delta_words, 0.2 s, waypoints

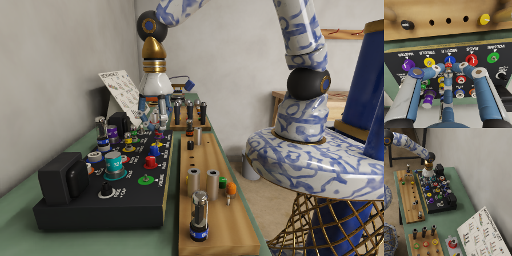R -93 174 525, 2 100 1, -54 2 -84, 17, tips 0 -16 147, 15 9 146, -15 9 146. Base. Camera 318, 0 32 95, 100 -1 0

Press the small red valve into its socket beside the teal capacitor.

R left 53 down 4 near 24 tipaway 0 close 15t500503499i497498499m504498498 B500500500
